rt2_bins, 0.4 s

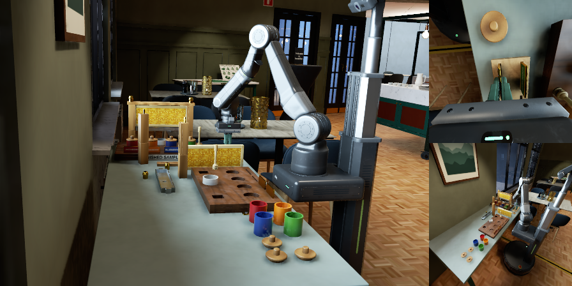R 305 -400 39, 0 0 -100, 100 -1 0, 4. Base. Camera 820 1559 503, -22 -95 -22, -98 21 4

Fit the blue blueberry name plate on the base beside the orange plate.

0 128 133 158 128 128 128 255 128 128 128
